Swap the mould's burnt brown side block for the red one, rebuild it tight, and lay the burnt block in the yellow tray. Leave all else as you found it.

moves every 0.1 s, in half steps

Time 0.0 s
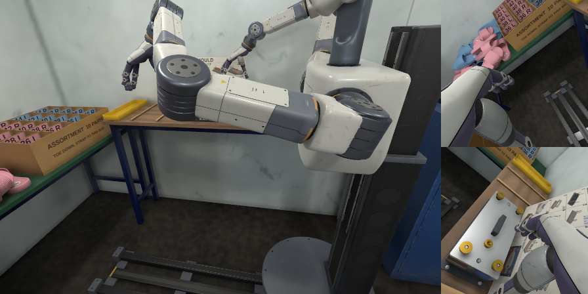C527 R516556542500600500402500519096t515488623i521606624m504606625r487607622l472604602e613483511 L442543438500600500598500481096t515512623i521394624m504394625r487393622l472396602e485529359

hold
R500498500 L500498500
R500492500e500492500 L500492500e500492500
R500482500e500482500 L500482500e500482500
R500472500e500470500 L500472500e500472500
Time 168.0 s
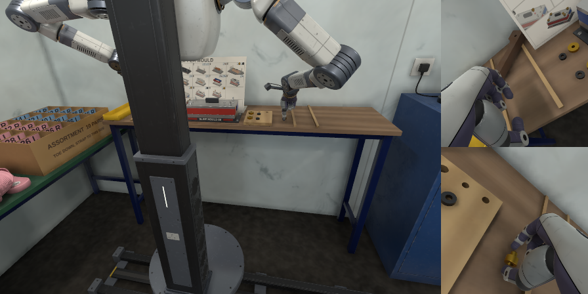C527 R577606526500600500519500598017t515525624i515570626m507543566r490542559l478541553e585533424 L398577536500600500481500402018t517476606i517430607m506456574r490460566l479461560e329483484

R500496500t500498500i500501500m500500506r500499504l501500503
R500480500i500501500m500501505r500501503l500500503
R500462500r500500502l500500502
R499462497504506501500r500500502
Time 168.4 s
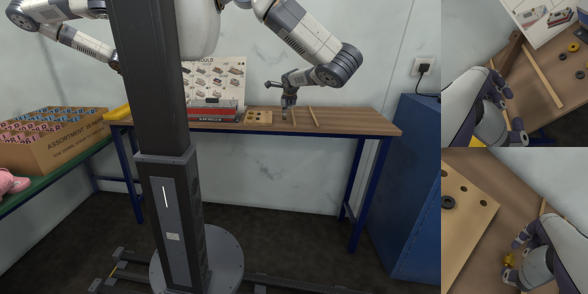C527 R577602526500600500519500598019t515523624i515571625m507543573r490542563l478540557e586531424 L398577536500600500481500402018t517476606i517430607m506456574r490460566l479461560e329483484

R499472496507514505500
R500486494510524508500r500499501l501500501
R502494494514530509500r500499501
R500502494515536512500l500499501
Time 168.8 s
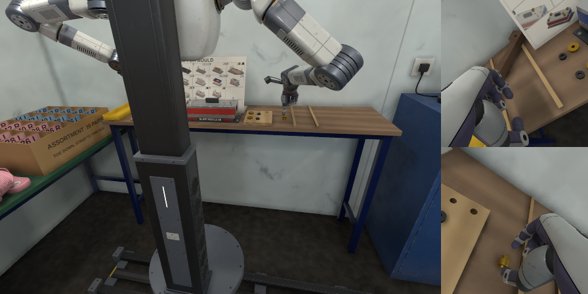C527 R577598526496600507533495594019t515523624i515571625m507543574r490540565l479540559e583534419 L398577536500600500481500402018t517476606i517430607m506456574r490460566l479461560e329483484

R501502496517536511500r500500501l500499501
R501502496517536511500
R499500496517536511500
R499500496517536511500
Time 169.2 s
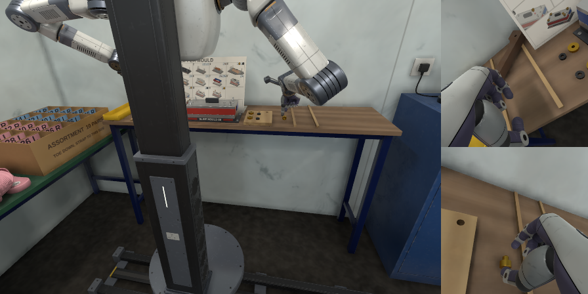C527 R577598525492598520556488582019t515523624i515571625m507543574r490540566l479539560e571543413 L398577536500600500481500402018t517476606i517430607m506456574r490460566l479461560e329483484

R500502494517536511500
R500502494517538511500
R498502495515536512500
R497502497515536512500
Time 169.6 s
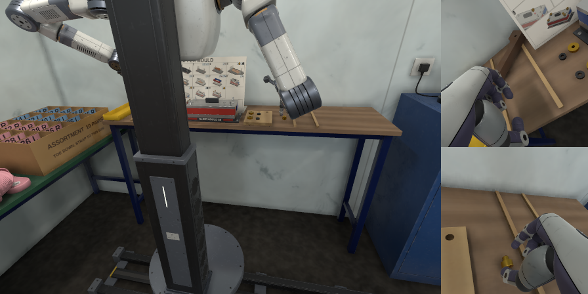C527 R577598525491594534576485563019t515523624i515571625m507543574r490540566l479539560e555551410 L398577536500600500481500402018t517476606i517430607m506456574r490460566l479461560e329483484

R498502495517536511500
R498502495517538511500e411530506
R498502495517536511500
R498502495516536510500e435516510
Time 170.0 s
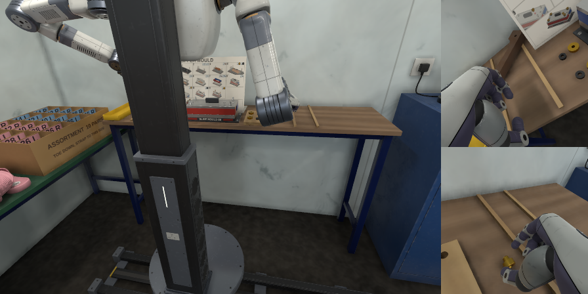C527 R577598524494588546590485541019t515523624i515571625m507543574r490540566l479539560e538557411 L398577536500600500481500402018t517476606i517430607m506456574r490460566l479461560e329483484

R498504495517536511500e453510506
R498504495517536511500e468506505
R498504495517536512500e474506508
R499502496515538512500e479504510
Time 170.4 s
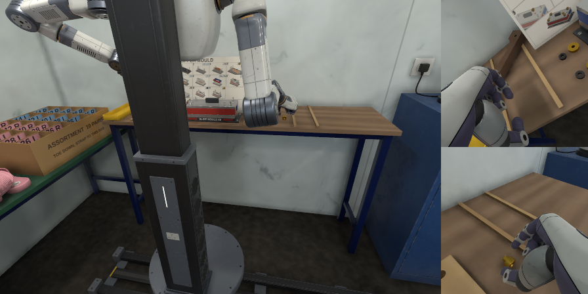C527 R577599524500582557598489516019t515523624i515571625m507543574r490540566l479539560e530559412 L398577536500600500481500402018t517476606i517430607m506456574r490460566l479461560e329483484

R497502497517538512500e483504511
R497502497517536511500e481506510
R497504497516534510500e481506512
R499502497512526509500e484504514
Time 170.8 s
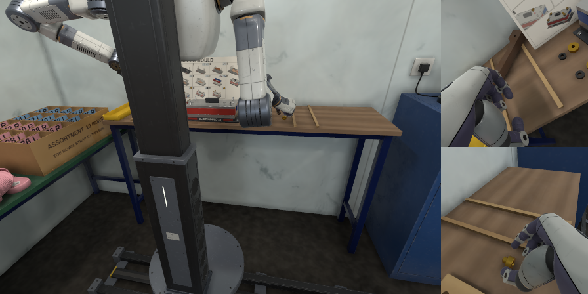C527 R576599523509576565599497490019t515523624i515571625m507543574r490540566l479539560e526560414 L398577536500600500481500402018t517476606i517430607m506456574r490460566l479461560e329483484

R498500499509520505500e490502509
hold
R498502499502504501500
hold
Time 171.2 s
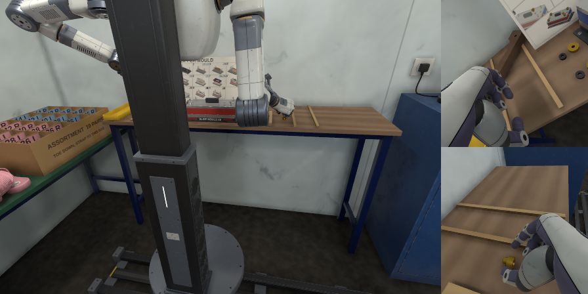C527 R576599523513573567598500481019t515523624i515571625m507543574r490540566l479539560e525560415 L398577536500600500481500402018t517476606i517430607m506456574r490460566l479461560e329483484

R500500500
hold
hold
R503510503500502500500e507502505
R504522506e514502509
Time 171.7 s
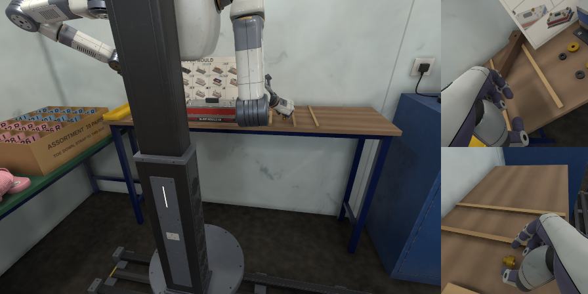C527 R577600523514573567598500480019t515523624i515571625m507543574r490540566l479539560e525560415 L398577536500600500481500402018t517476606i517430607m506456574r490460566l479461560e329483484

R504528508500504500500e517502511
R504524508e517502511
R502520505e519500507
R502516501e518500502
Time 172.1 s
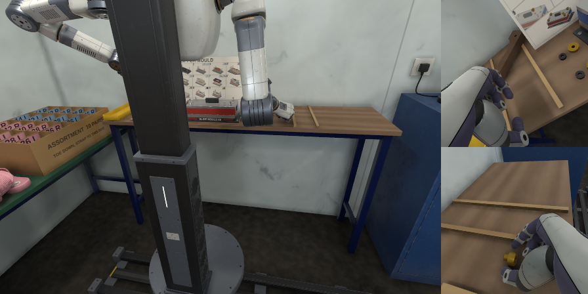C527 R577605525515573567598500479019t515523624i515571625m507543574r490540566l479539560e528561417 L398577536500600500481500402018t517476606i517430607m506456574r490460566l479461560e329483484

R500510500e513498500
Re506500500
hold
Rt500506500i500495500
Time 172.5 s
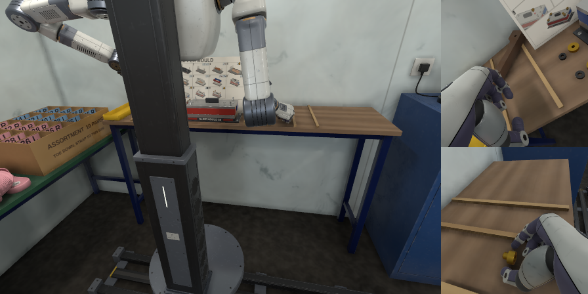C527 R577606525515573567598500479019t515523624i515571625m507543574r490540566l479539560e530560417 L398577536500600500481500402018t517476606i517430607m506456574r490460566l479461560e329483484

Rt500512500i500489500
Ri500489500
Rt500502499i500497499
Rt501505498i501494498m500500498r500500498l500501498
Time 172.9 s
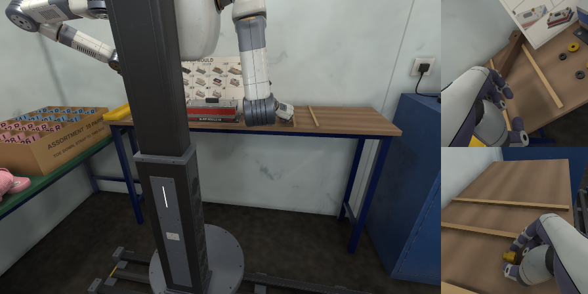C527 R577606525515573567598500479008t515530624i515564625m507543574r490540566l479539560e530560417 L398577536500600500481500402018t517476606i517430607m506456574r490460566l479461560e329483484

Rt501509497i501492497m500500497r500500497l501500497
R500498500500502500500m500500497r500500497l501501497
R500486500t501509498i501492498m500500497r500500497l501501497e518496496
R500474500500500500500m500500497r500500497e537492492
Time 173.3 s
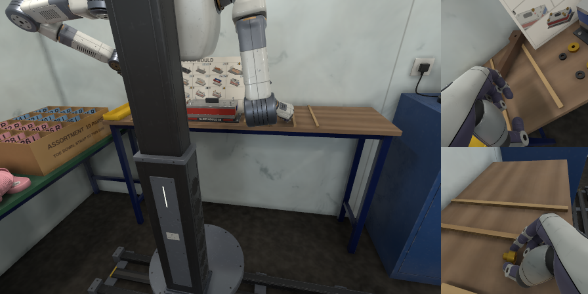C527 R577604525515573567597500478007t515531624i515563625m507544570r490540562l479540556e531560417 L398577536500600500481500402018t517476606i517430607m506456574r490460566l479461560e329483484

R497470501498496499500m500500497r500500497l500500498e535492491
R493472502495494496500m500500497r500500497l500500498e518496496
R486472503490490492500
R481470506485486488500m500500497r500501497l500501498
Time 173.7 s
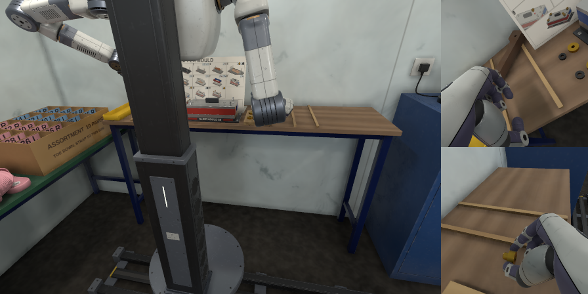C527 R576598525515576564598495483007t515531624i515563625m507544567r490540559l479540553e536559416 L398577536500600500481500402018t517476606i517430607m506456574r490460566l479461560e329483484

R475464510481480482500e506500502
R471460511479476482500m500500497l500501498e507500505
R468458512477474481500
R468456512476474478500m499501498r500501499
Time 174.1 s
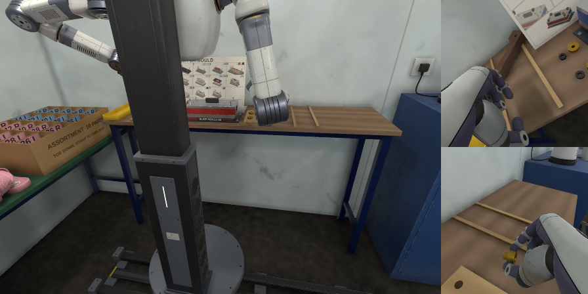C527 R570591527515583554598481501007t515531624i515563625m507544563r490541557l478541551e538559417 L398577536500600500481500402018t517476606i517430607m506456574r490460566l479461560e329483484

R466458511476474478500
R465460513476474478500
R464464512476474478500r499501499
R461466514476474478500
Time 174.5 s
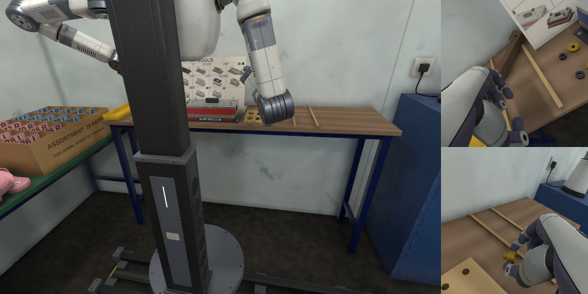C527 R563583529520588543592469522007t515531624i515563625m506545563r490542556l478542551e542559419 L398577536500600500481500402018t517476606i517430607m506456574r490460566l479461560e329483484

R457470512475474480500e522500523
R455472513477474481500e520500526
R451476512477474481500e512502530
R447480512476474478500e503504533
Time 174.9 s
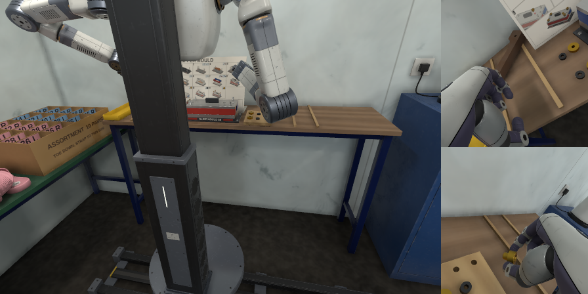C527 R554578530526591532582462543007t515531624i515563625m506545562r490543556l478542551e545559425 L398577536499600500481500402018t517476606i517430607m506456574r490460566l479461560e329483484

R441484515476474478500e498506535
R439486516476474478500e495506538
R438492514475476480500e490506539
R436494513475474480500e488506540
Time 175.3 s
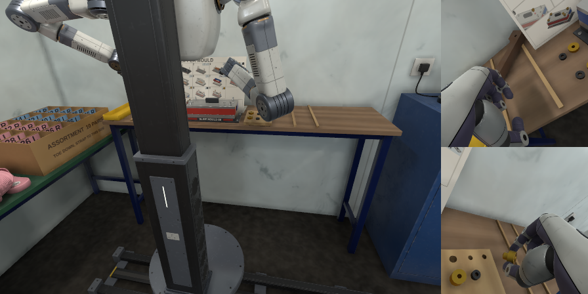C527 R542576533535591521566460563007t515531624i515563625m506545562r490543556l478542551e544560432 L398577536500600500481500402018t517476606i517430607m506456574r490460566l479461560e329483484

R435494515475474480500e486506539
R435494515476474478500e482506543
R435496515478474479500e481506542
R433496514477474481500e479506541
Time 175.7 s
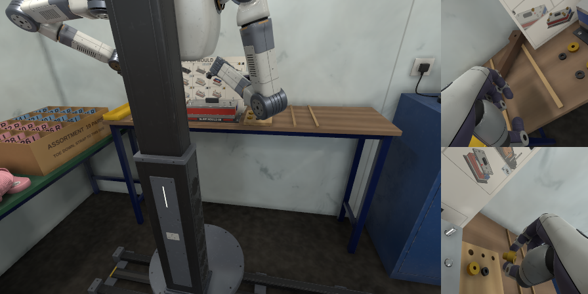C527 R529575535545588514548464580007t515531624i515563625m506545562r490543556l478542551e541562440 L398577536499600500481500402018t517476606i517430607m506456574r490460566l479461560e329483484

R436494513475474480500e485500548
R436494513475474480500e487498555
R436496513476474478500e483498551
R436498513475476480500e474498548
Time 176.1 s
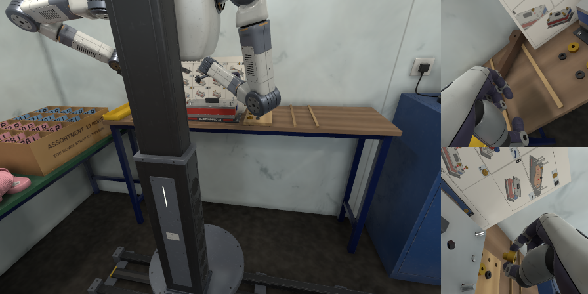C527 R517573538555583508528473592007t515531624i515563625m506545562r490543556l478542551e537562450 L398577536499600500481500402018t517476606i517430607m506456574r490460566l479461560e329483484

R436496513475474480500
R436496513475474480500
R440502512477474481500
R447508511477476481500
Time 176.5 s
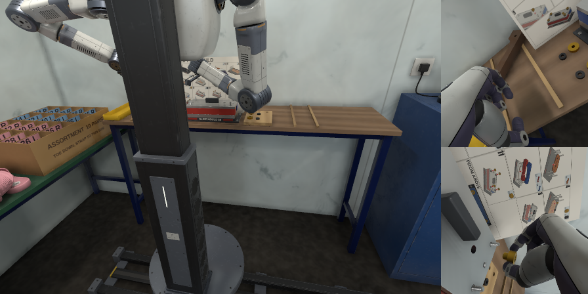C527 R505573540565576505508486599007t515531624i515563625m506545562r490543556l478542551e531561459 L398577536500600500481500402018t517476606i517430607m506456574r490460566l479461560e329483484

R461522507479478482500
R473534503482480485500
R487538502487484489500
R496532501490490492500
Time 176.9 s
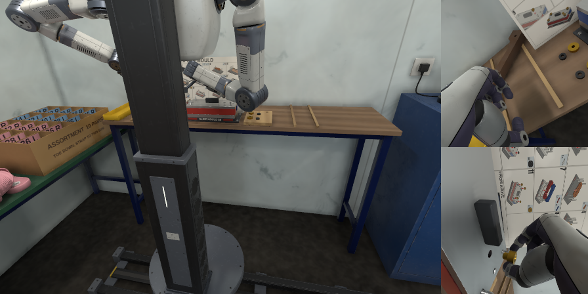C527 R500579541572569505495498600007t515531624i515563625m506545562r490543556l478542551e529560461 L398577536500600500481500402018t517476606i517430607m506456574r490460566l479461560e329483484

R500520500493494495500
hold
R500502500
hold
hold
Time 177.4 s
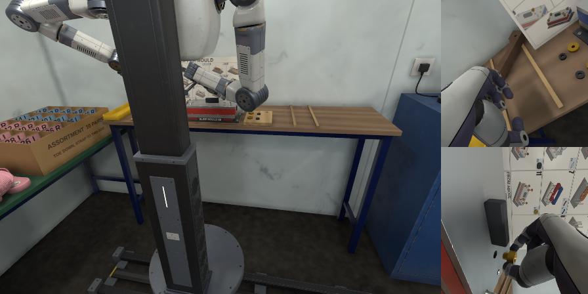C527 R500581541573568505493500600007t515531624i515563625m506545562r490543556l478542551e529560461 L398577536500600500481500402018t517476606i517430607m506456574r490460566l479461560e329483484

R500502500503500499500
R499508497504500495500
R499512497503500492500
R499512497502500494500
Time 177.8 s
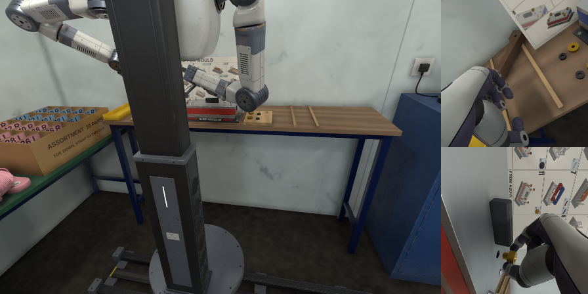C527 R500582541575565506493499600007t515531624i515563625m506545562r490543556l478542551e529560461 L398577536500600500481500402018t517476606i517430607m506456574r490460566l479461560e329483484

R498512499
R500510500
R500508500
R500508500
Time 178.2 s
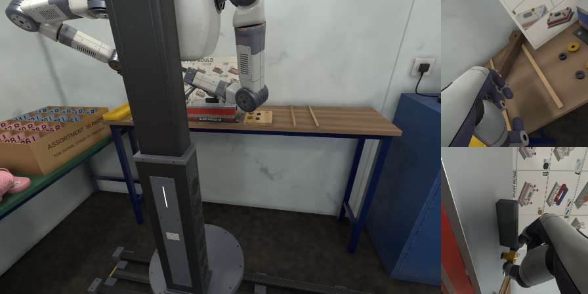C527 R500584541576565507493498600007t515531624i515563625m506545562r490543556l478542551e529561461 L398577536500600500481500402018t517476606i517430607m506456574r490460566l479461560e329483484

R500508500
R500506500
R500506500
R500508500
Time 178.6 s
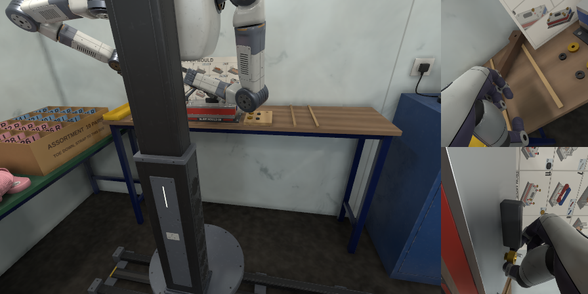C527 R500586541576565506493498600007t514531624i515563625m506545562r490543556l478542551e529561460 L398577536500600500481500402018t517476606i517430607m506456574r490460566l479461560e329483484

R500506500
hold
Rt502507498i501493498r500501500
Rt502508498i501492498
Rt503508498
hold
Rt501504499i500496499
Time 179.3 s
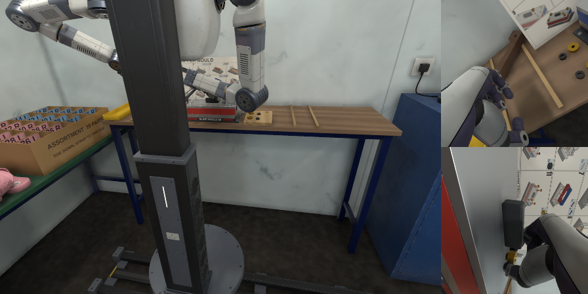C527 R500586541576565507493498600007t514531624i515564625m506545562r490543556l478542551e529561460 L398577536500600500481500402018t517476606i517430607m506456574r490460566l479461560e329483484

Rt500499500i500501500
Rt500497500i500502500
R500502500t500496500i500504500
Rt500496500i500505500
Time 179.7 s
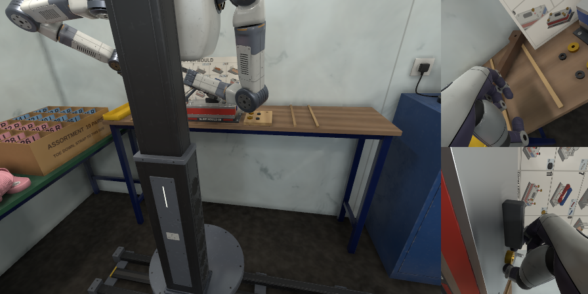C527 R500586541576565507493498600012t513528624i515566625m506545562r490543556l478542551e529561460 L398577536500600500481500402018t517476606i517430607m506456574r490460566l479461560e329483484

hold
Rt501497500
Ri500502500
R500490500
R500474500e504498512
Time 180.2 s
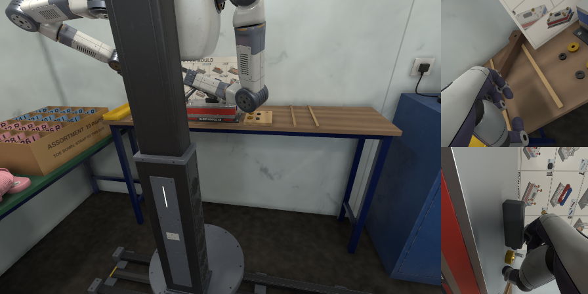C527 R500586540576565507493498600017t514525624i515570625m506545562r490543556l478542551e529561460 L398577536500600500481500402018t517476606i517430607m506456574r490460566l479461560e329483484

R506462502499502502500m500499503r500499502l500499501
R513462500500502506500m500499507r500498505l501497503
R529466498496504516500m500498507r500499504l501498505 L510500502
R544470495495506526500m500500503r500497504 L526502505498500499500
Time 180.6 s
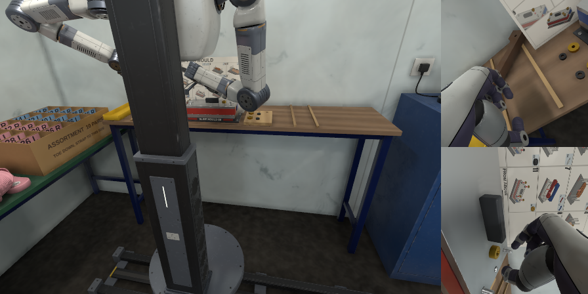C527 R502579540572569505494499600017t514525624i515570625m506543569r490541560l479539554e531560461 L398577536500600500481500402018t517476606i517430607m506456574r490460566l479461560e329483485

R566474494494510534500m500500502r500498504l500500502 L550506510496502501500
R584480497495510537500t501499500m500500502l500500502 L569508515495504502500
R601490496495510538500m500499503r500500502 L583510517495504502500
R612496496495510538500m500500502r500500502l501500502 L589510519495504502500
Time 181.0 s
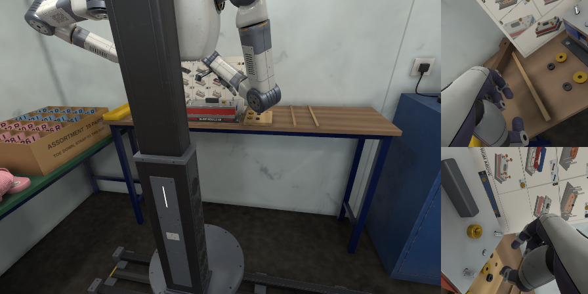C527 R517575539553585498500502600017t515524624i515571625m506542571r490539564l478539557e541560455 L411579538499600497479497402018t517476606i517430607m506456574r490460566l479461560e336487500

R617500496495510538500m500500502e574484459 L587520517493504502500
R618502496495510537500r500501501l500500502 L584534516493504502500
R608512497495510537500m500501502r500501501 L569554515491504501500
R590530499495508537500l500500501 L551570512491506501500
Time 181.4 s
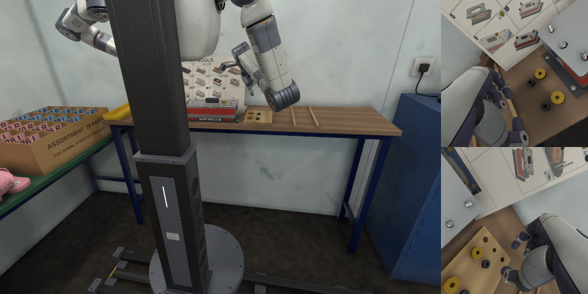C527 R539577538530595492506507600017t515524624i515571625m506542573r490540566l478539559e554557447 L427585541497600492476491403018t517476606i517430607m506456574r490460566l479461560e349494518

R565554498495508537500 L530580506493506502500
R537576498495510537500 L512580502496504501500
R515578499495508530500 L502568501496502501500
R504566499496506522500 L497550501
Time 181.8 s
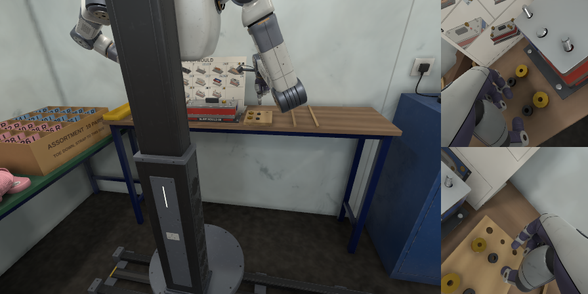C527 R548590538505599487510512599018t515524624i515571625m506543574r490540566l478539560e557556441 L431600542496599487474487404018t517476606i517430607m506456574r490460566l479461560e357503522

R502542501497504514500 L499530502498502499500
hold
R500504500
hold
hold
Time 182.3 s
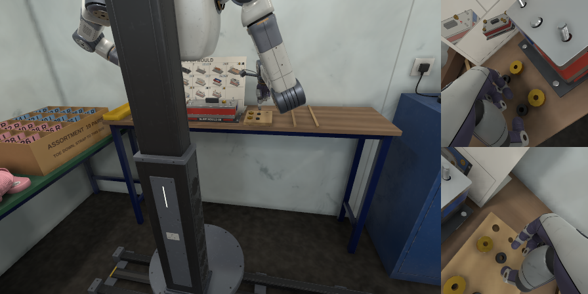C527 R548595538499599486511514598018t515524624i515571625m506543574r490540566l478539560e556556440 L431604542496599486473486405018t517476606i517430607m506456574r490460566l479461560e358505522

Rt500500501 L500500500
Rt500495502i500505502
Rt500484502i500518502
Rt500473500i500528500
Rt500471498i500527497
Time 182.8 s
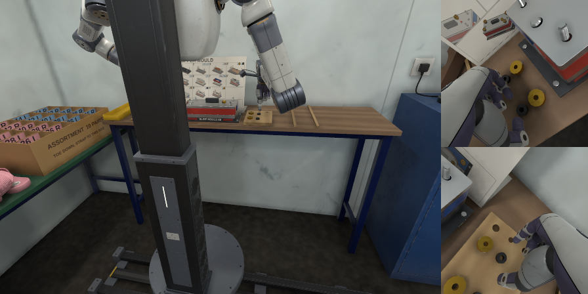C527 R548595538499599486511514598043t515508626i515589627m506543574r490540566l478539560e556556440 L431604542496599487473486405018t517476606i517430607m506456574r490460566l479461560e358505522

Rt500480497
hold
Rt500497499
hold
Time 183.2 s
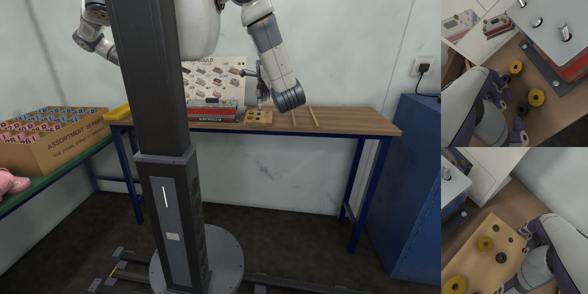C527 R548595538499599486511514598070t515488623i515604624m506543574r490540566l478539560e556556440 L431604542496599486473486405018t517476606i517430607m506456574r490460566l479461560e358505522

R500498500
R500488500
R500478500
R500466500
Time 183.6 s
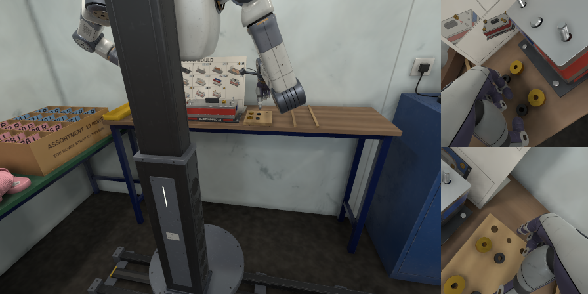C527 R548592538499599486511514598070t515488623i515604624m506543574r490540566l478539560e556556440 L431604542496599486473486405018t517476606i517430607m506456574r490460566l479461560e358505522

R500456500
R500446500
R500444500
R500462500
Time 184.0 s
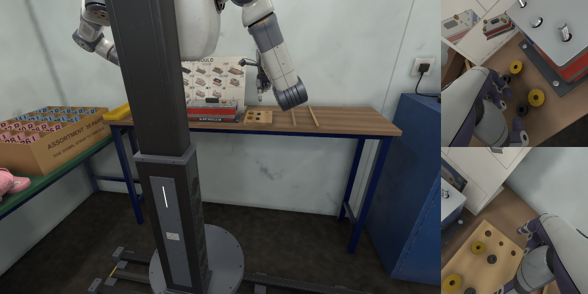C527 R548582538499599486511514598070t515488623i515604624m506543574r490540566l478539560e558555442 L431604542496599486473486405018t517476606i517430607m506456574r490460566l479461560e358505522

hold
hold
Rt500511501i500493501
Rt500516500i500488501
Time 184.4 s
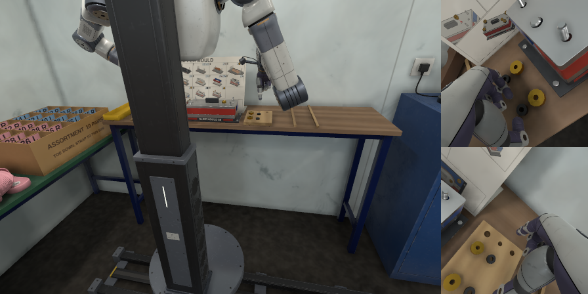C527 R548581538499599486511514598061t515494624i515598626m506543574r490540566l478539560e559555443 L431604542496599486473486405018t517476606i517430607m506456574r490460566l479461560e358505522

Rt500514498i500489500
Rt500511493i500494498
Rt501512485i500491488
Rt501510485i501488482
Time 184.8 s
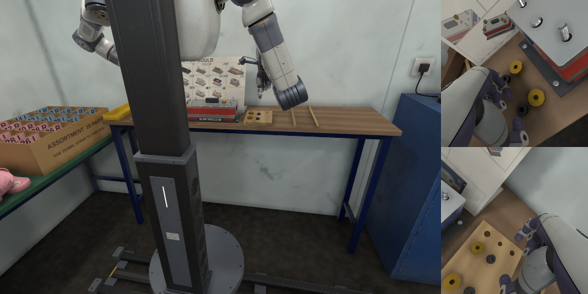C527 R548581538499599486511514598035t516513613i515583619m506543574r490540566l478539560e559555443 L431604542496599486473486405018t517476606i517430607m506456574r490460566l479461560e358505522

Rt501511490i501490485
Rt500509496i501491493
Rt499501499i500499498
Rt500502499i501496499m500500498r500500498l500500498
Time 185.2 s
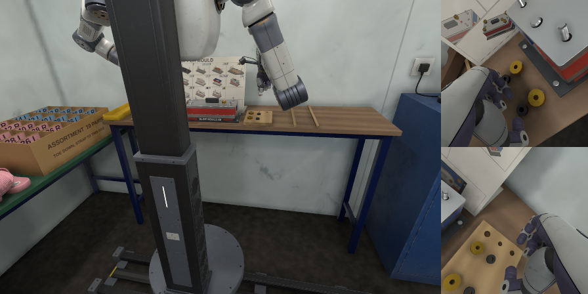C527 R548581538499599486511514598023t516520606i516575607m506543574r490540566l478539560e559555443 L431604542496599486473486405018t517476606i517430607m506456574r490460566l479461560e358505522

Rt501502500i501496500m500500501r500499500l501500500
Rt501503500m500500501r500500501
Rr500500501l500500501
Rt500500499i500498500
R500506500t500502499i500496499m500500497r500500498l500501498
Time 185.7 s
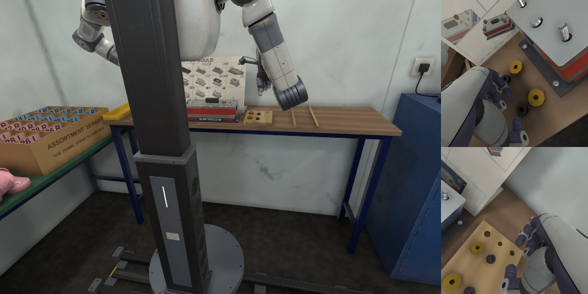C527 R548581538499599486511514598018t517523606i517570608m506543574r490540566l478539560e559555443 L431604542496599486473486405018t517476606i517430607m506456574r490460566l479461560e358505522

R500528500t499500500i500499500m500501500r500500499l501500500
R500550500t500500501i500502501m500500501r500500501
R500562500r500500501l500500501
R498562499i500501500
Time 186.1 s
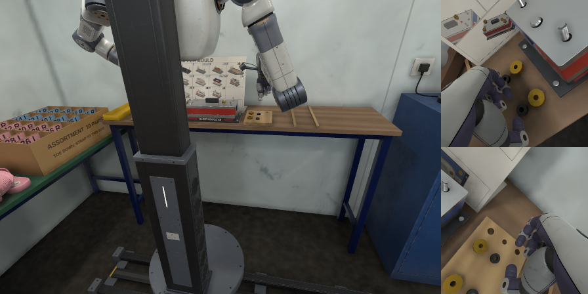C527 R548589538499599486511514598018t517524606i517570608m506543574r490540566l479539559e557556441 L431604542496599486473486405018t517476606i517430607m506456574r490460566l479461560e358505522

R498554499
R500546500
R502534501
R500524500
